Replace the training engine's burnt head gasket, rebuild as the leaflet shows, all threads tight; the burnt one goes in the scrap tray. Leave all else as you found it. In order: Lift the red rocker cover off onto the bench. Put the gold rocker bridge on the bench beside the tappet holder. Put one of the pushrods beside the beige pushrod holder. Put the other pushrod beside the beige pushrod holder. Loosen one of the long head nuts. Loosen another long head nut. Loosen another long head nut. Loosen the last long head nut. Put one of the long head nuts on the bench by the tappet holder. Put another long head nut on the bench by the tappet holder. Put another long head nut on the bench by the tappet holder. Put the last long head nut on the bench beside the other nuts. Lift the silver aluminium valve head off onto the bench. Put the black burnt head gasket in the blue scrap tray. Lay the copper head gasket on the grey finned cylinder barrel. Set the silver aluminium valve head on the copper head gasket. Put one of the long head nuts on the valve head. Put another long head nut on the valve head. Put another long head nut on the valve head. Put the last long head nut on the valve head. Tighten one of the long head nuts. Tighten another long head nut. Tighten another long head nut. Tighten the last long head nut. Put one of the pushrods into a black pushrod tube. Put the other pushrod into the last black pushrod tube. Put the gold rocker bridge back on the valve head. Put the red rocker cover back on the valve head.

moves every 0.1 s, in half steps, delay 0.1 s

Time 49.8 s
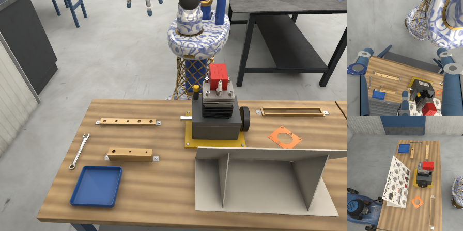C544 R462587516500600500596500473142t500418647i571541647m429541647e507516583

hold
B502499500
B507498500
B514497500
B522495500
B529493501
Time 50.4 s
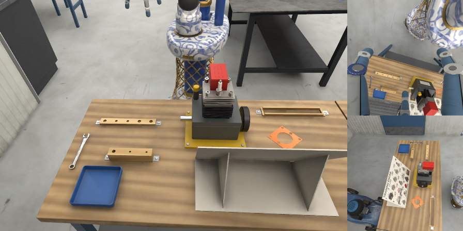C544 R460587513500600500596500473142t500418647i571541647m429541647e506516581

B535491501
B539490501
B544489501
B547488501
B550487500
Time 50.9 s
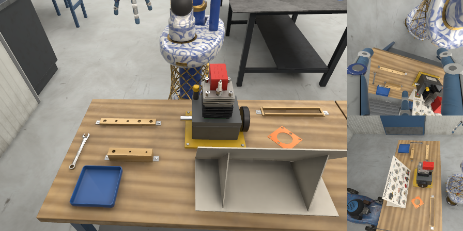C544 R450587495500600500596500473142t500418647i571541647m429541647e496516564

B550487500
B550487501
B549488501
B546488501
B542489501
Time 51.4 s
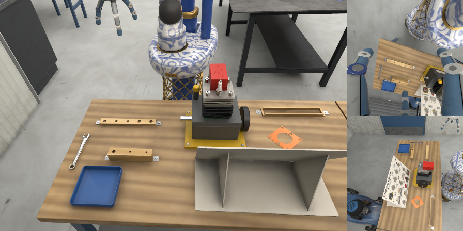C544 R437587472500600500596500473142t500418647i571541647m429541647e483516541

B537491501
B532492500
B525494500
B518495500
B511497500
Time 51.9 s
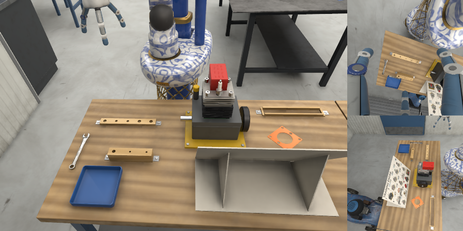C544 R429588456500600501596500473142t500418647i571541647m429541647e474516525

hold
hold
hold
hold
hold
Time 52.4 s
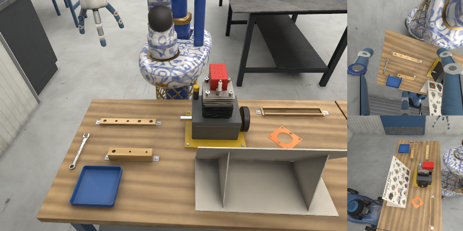C544 R428587455500600500596500473142t500418647i571541647m429541647e472516522

hold
R511500498500504500500t500502500i499499500m501499500
R523502494500508500500t500507500i494497500m506497500
R544504488500516500500t500512500i490494500m510494500
R561506483500524500500t500511500i490495500m510495500
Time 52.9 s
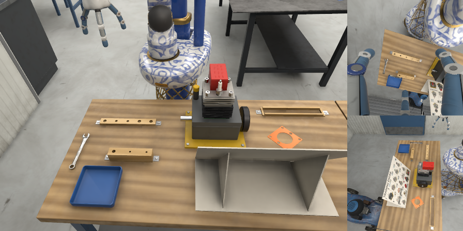C544 R431588454500600501595500469138t500423647i567538647m433538647e472516523

R582508477500530500500t500509499i491495499m509495499
R593508475498536499500t500506500i491495500m509495500
R600508475499538497500t500505500i491494500m509494500
R601508473499538497500t500505500i490494500m510494500
R600510472499536497500t500507500i490494500m510494500
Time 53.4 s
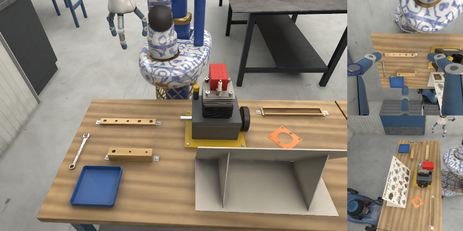C544 R456590447499600500580501440103t500437647i550529647m450529647e475516526

R600510472499538497500t500508500i491495500m509495500
R601510473499538497500t500508500i496498500m504498500
R601508473499538497500t500508500i497498500m503498500
R600508472499536497500t500499500i499499500m501499500
R600508472499538497500t500508500i483490497m517490497
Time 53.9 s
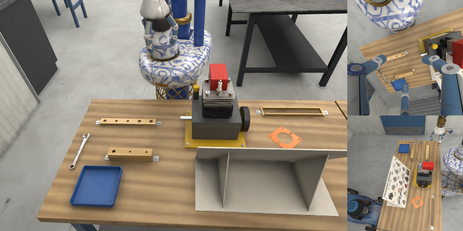C544 R480592441499600500558501418084t500448647i542524647m458524647e476516522

R601510473499538497500t500502500i499500500m501500500
R601510473499538497500t500505500
R602510471499538497500t500501500
R601508470499538497500i504502500m496502500
R600508472499536497500
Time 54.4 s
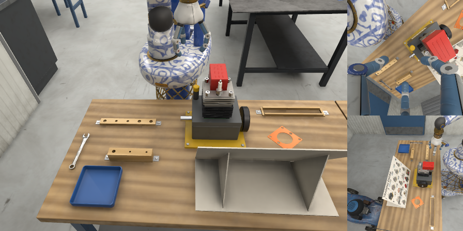C544 R506595434499600501527501404078t500452647i540524647m460524647e479515510

R597508473499536497500
R590508475499534497500
R576508478499528497500
R553506485498520499500
R533502490498512499500
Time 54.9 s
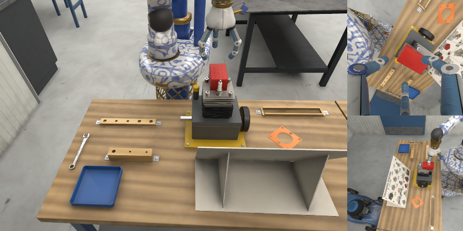C544 R528597428499600501498501400080t500452647i542524647m458524647e484516495

R517500497
R506500499499502497500
hold
hold
hold
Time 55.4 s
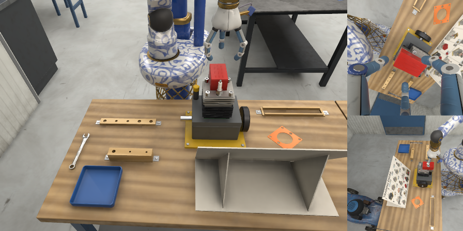C544 R531597427500600500494500400080t500452647i542524647m458524647e486517492

hold
R499498497
hold
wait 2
R495508497
R490518493
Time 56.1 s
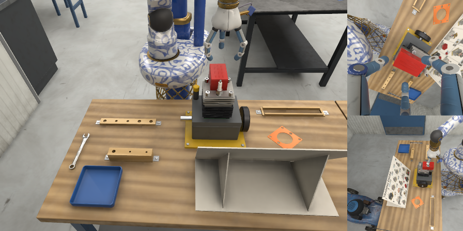C544 R531597427500600500494500400080t500452647i542524647m458524647e486517492

R488534492
R488546492499500502500t500503500i498499500m502499500
R492554495i496498500m504498500
R497552498t500510498i487492498m513492498
R499542502t500501500i499499500m501499500
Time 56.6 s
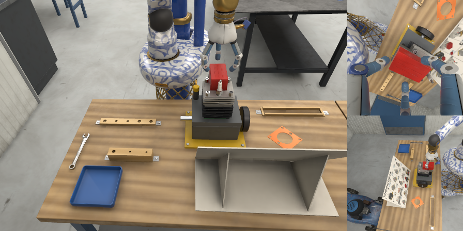C544 R529608425499600500494500400075t500455647i539523647m461523647e486518489

R499528502t500499500i501501500m499501500
R500514500t500497501i504503501m497503501
R500504500
hold
Rt500503500i497498500m503498500
Rt500508500i492496500m508495500
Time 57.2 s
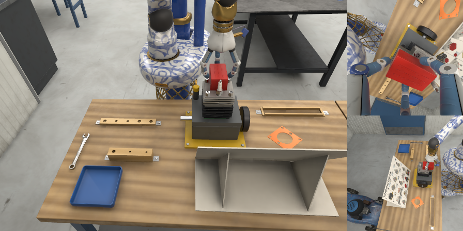C544 R529613425499600500494500400072t500456647i538522647m462522647e487518487

Rt500505500i495497500m505497500
Rt500505500i495497500m501499500
Rt500505499i494497498m506496498
Rt500513496i483491494m518490494
R500500500t500521493i474485489m528485489
Rt500523492i472484488m530484488
Rm529485488
Ri472486489
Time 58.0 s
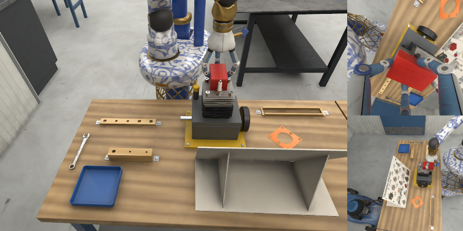C544 R529613425499600500494500400058t500463646i533518646m467518646e487518487

hold
Rt500521493
hold
R501496498
R501488498
R500474500
R500450500
R500430500
R500422500
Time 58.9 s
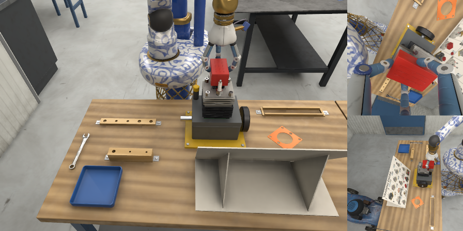C544 R529604425500600500494500400058t500464646i533518646m467518646e486517490

R497428498i471487488m529487488
R489448491500496500500
R482470481500494500500
R469490468500488500500
R454504453500482500500
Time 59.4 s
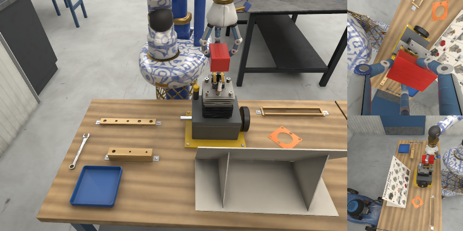C544 R525592422500600500499500400057t500465646i532518646m467518646e485517491

R440518439500478500500
R431532431500476500500
R433546435500476500500i471487488m530487488
R440556442499478502500
R455552456497482501500
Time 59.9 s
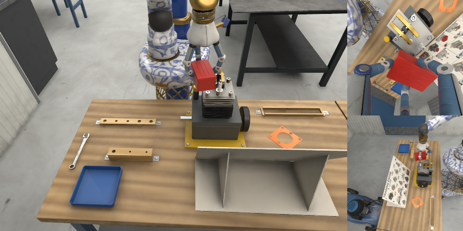C544 R509602405500600501520501402057t500465646i532518646m467518646e483520480

R469544468497488501500
R477538477497492501500
R480542480500492500500
R478558479500492500500i471488488m531488488
R476578475498490499500
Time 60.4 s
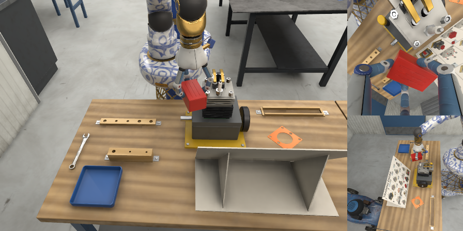C544 R502615398500600500529501404057t500465646i532518646m467519646e481524471

R471592471498490499500
R468600469498490499500
R468604469497488501500
R469602470497488501500i469488488
R469600470498488499500
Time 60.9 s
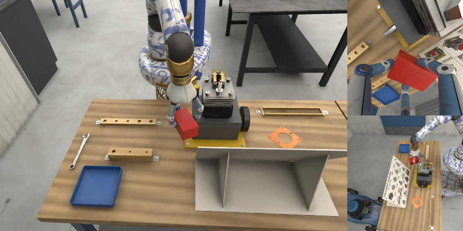C544 R495638391500600500538500407057t500465646i533519646m467519646e479531460

R472598470498490499500
R478586476497492501500
R482570483497494501500
R489556491
R498546496
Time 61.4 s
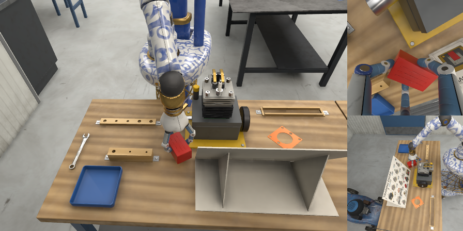C544 R489661385500600500545500411057t500466646i533519646m467520646e476544446

R500532500t500517494
R502518501
R500506500
R500500500
hold
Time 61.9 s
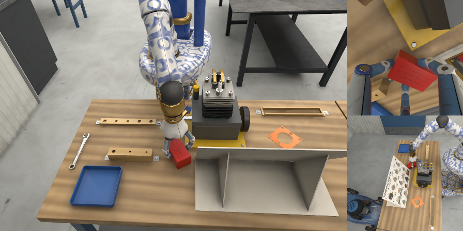C544 R489667385500600499545499411058t500466646i533519646m467519646e477548443

hold
R500500500
R500502500
R500502500
R500498500
Rt500517495i469488488m531488488
hold
R500500500
hold
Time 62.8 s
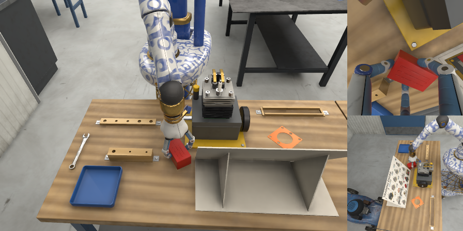C544 R489667385500600499545499411058t500466646i533519646m467520646e477548443

hold
Rt500515496i473488490m527488490
Rt500507498i487495497m513495497
Rt500499500i500500501m500500501
Ri501501500m499501500
Rt500499500i501501500m499501500
Rt500498500i501501500m499501500
Rt500496500i502502500m498502500
Rt500493500i504503500m496503500
Ri503502500m497502500
Ri501500500m499500500
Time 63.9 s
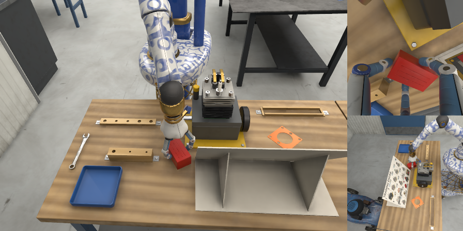C544 R489667385500600499545499411068t500460646i537522647m463522647e477548443

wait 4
R499500502
hold
hold
R500490500
R502476501
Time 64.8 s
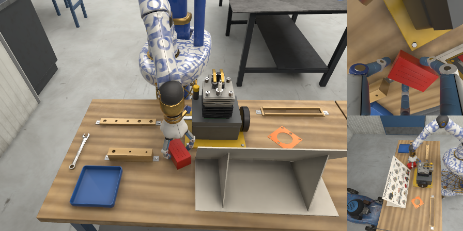C544 R489667385500600499545499411072t500457646i538522647m462522647e476548443

R502454501
R503436502t500502501i497498500m503498500
R513418513502504501500t500508501i496497500m504497500
R525406524502510501500t500505501i496497500m504497500
R534402529503512499500t500505500i495497500m505497500
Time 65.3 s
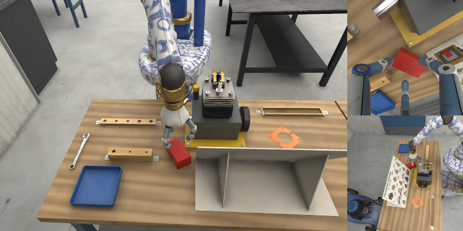C544 R491651387500600499543500410064t500461647i535520647m465520647e477540449

R536404533503514499500t500504500i495497500m505497500
R537406534503514499500t500506499i494497499m506497499
R539404535502514501500t500519493i478488491m522487491
R542404535503516499500t500500499i499500500m501499500
R544406536503516499500t500495501
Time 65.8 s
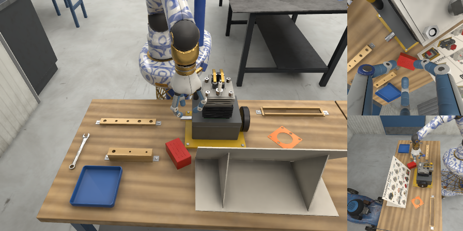C544 R501624396500600500530500404030t500476643i519511643m480511643e481526467

R546410540503516499500m490506504
R546414542502518501500
R548422543502518501500
R549436542501518498500
R545462537501516498500
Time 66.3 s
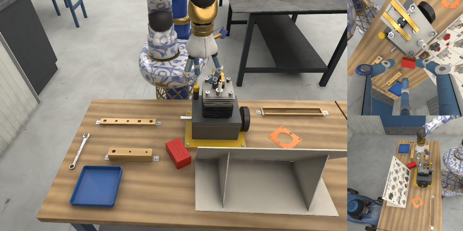C544 R512604406500600500516500401051t500466646i529517647m471517647e484521478

R539486532502514501500
R534504529502514501500
R535512530501514498500
R539518535501516498500
R542522537500516500500
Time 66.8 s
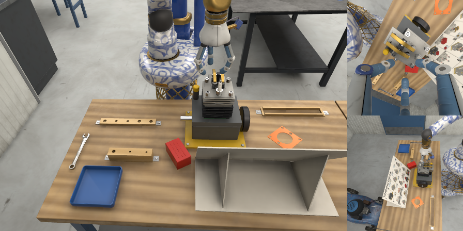C544 R522602414500600500502500400052t500466646i529517647m471517647e485519484

R534520532500512500500
R523514520500508500500
R511508509
hold
R500500500501500498500
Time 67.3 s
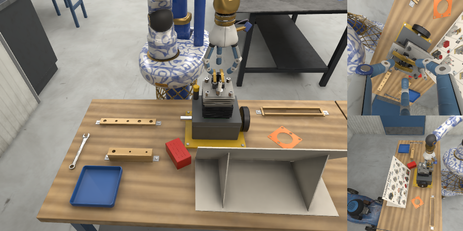C544 R529606420500600500494500400052t500466646i529517647m471517647e487519486

hold
hold
R498506499
R497514498t500501500i499499500m501500500
R497524498t500504499i494496498m506496498
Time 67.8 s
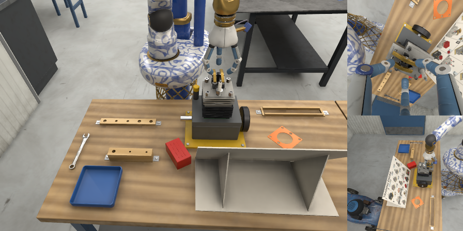C544 R529607420500600500494500400052t500466646i529517647m471517647e487519485

R498528499t500501500i499499500m501499500
R500526500499500502500t500505499i493496498m507496498
R500520500t500499501i502501501m498501501
hold
R500504500m497503501
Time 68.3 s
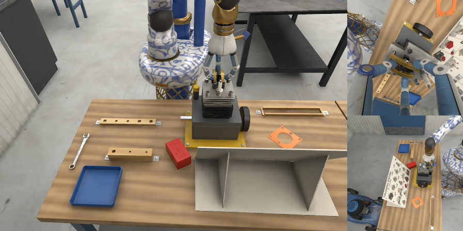C544 R528613420499600500494500400044t500469646i526515646m474514646e488520483

hold
Rt500505500i496498500m505498500
Rm504497500
Rt500505500i495498500m504497500
Rt500502499i496498499m504498499
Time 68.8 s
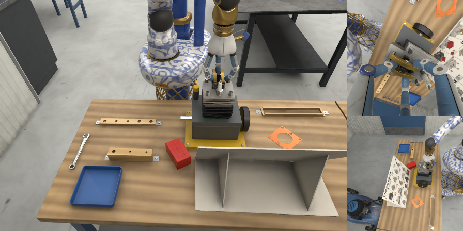C544 R528614420500600500494500400041t500472647i525514647m475515647e488520483

Rt500508497i489494495m512493495
Rt500513494i482490491m518490491
Rt500512495i481490491m519490491
Rm519491491
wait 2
R499486502
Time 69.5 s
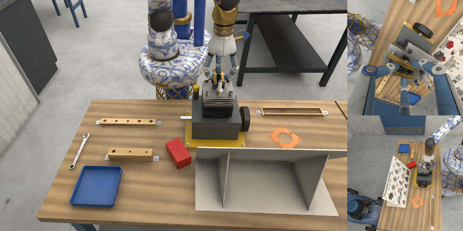C544 R528614420500600500494500400033t500478644i523511645m477512646e488520483

R499474502
R497454501
R493444503
R477454506t500510495i479492490m521491490
R457478515
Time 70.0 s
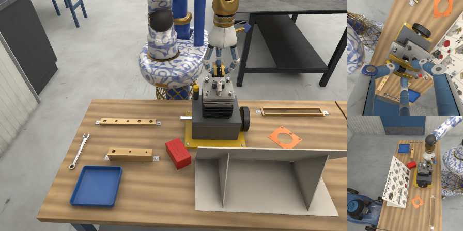C544 R528605420500600500494500400033t500478644i523511645m477511646e487519486

R435502522
R423518526t500510496
R431524524
R447526518
R461530513
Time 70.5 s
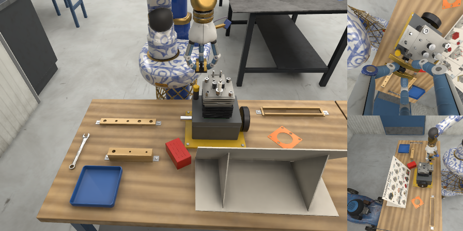C544 R512606425500600500494500400033t500478644i523511645m477511646e482516496

R466536511
R461554513
R451574516
R450588518m522492490
R453596517
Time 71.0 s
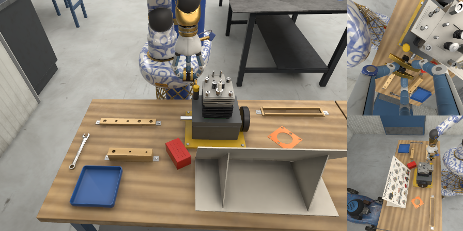C544 R501619429500600500494500400033t500479644i523511645m477511646e481516496

R456602516
R457604515
R461604513
R466600511
R475588510
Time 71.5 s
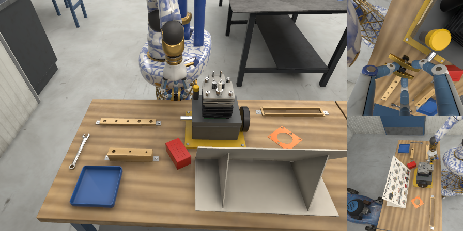C544 R490646433500600501494501400033t500479644i523511645m477512646e480520482

R480574508
R489558505
R496546502
R500530500
R500518500i478493490m522493490
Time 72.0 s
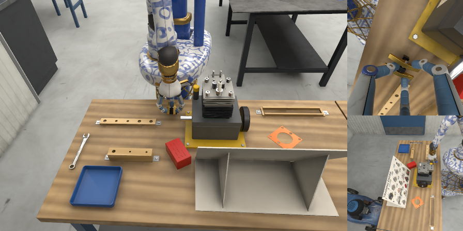C544 R485666434500600501495501400033t500479644i523511645m477512646e481528464

R500508500
hold
hold
Rt500505498i489496496m512496496
Rt500501500i499500500m501500500
Rt500499500i501500500m499500500
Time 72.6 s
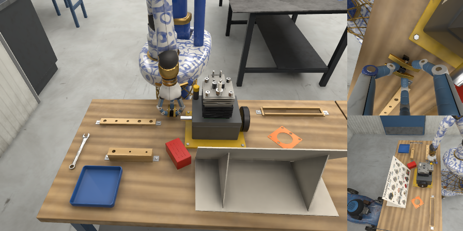C544 R485667434500600500495500400033t500479644i523512645m477512646e481529463

Rt500498500i501501500m499501500
Rt500497500i501501500m499501500
Rt500497500i502501500m498501500
Rt500493501i504503500m496503500
Rt500493501i503503500m497503500
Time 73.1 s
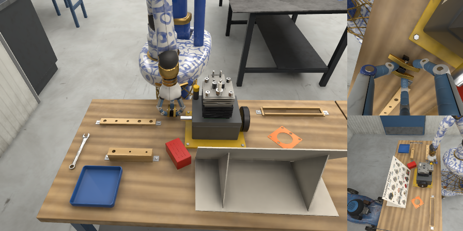C544 R486667434500600500495500400039t500476644i526513646m474513646e481529463

Rt500494502
R500500500t500496501
hold
Rt500498501i500501501
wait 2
R500488500
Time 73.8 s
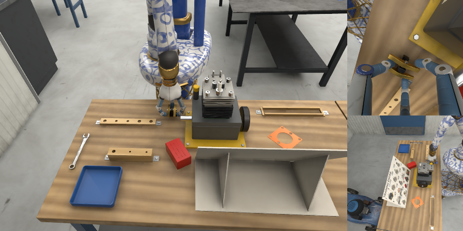C544 R486667434500600500495500400051t500466647i529517647m471516646e481529463

R500474500
R502448501
R506426499500496500500t500504500i497498500m502499501
R513406499500492500500t500509500i492495500m507497501
R520396499500486500500t500513500i489493500m510495501
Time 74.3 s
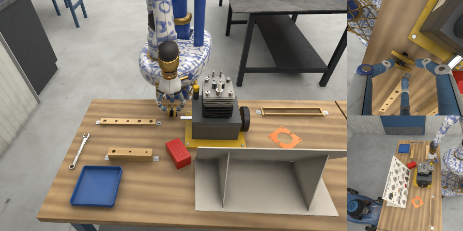C544 R486657434500600500496500400050t500467647i528517647m471516646e480523473

R524398496500484500500t500513500i489493500m511494500
R525410498501484498500t500506498i493496497m508495497
R523432498503486499500t500520490i475486485m525485485
R521450497503486499500t500502499i498499499m503498499
R527456496500482500500t500513494i484491491m516491491
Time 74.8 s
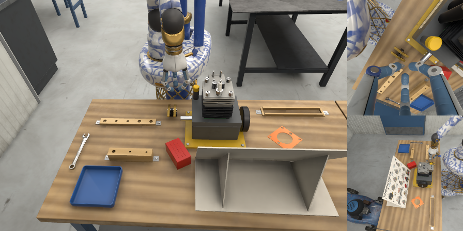C544 R492634434500600499508499400012t500485644i512506643m488507643e479516493

R537450495500476500500t500493505i509505506m492505506
R548442496500470500500t500504498i493496497m507496497
R557440494503464499500t500493504i508505505m492505505
R562442493503460499500
R562450493500460500500
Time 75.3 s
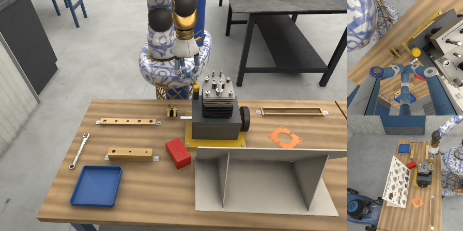C544 R502620432500600499531499405002t500489644i507503643m493504643e481515499

R561464495500460500500t500497501
R561474495501460498500
R562484493501462498500
R562492493500462500500
R562496493498460499500
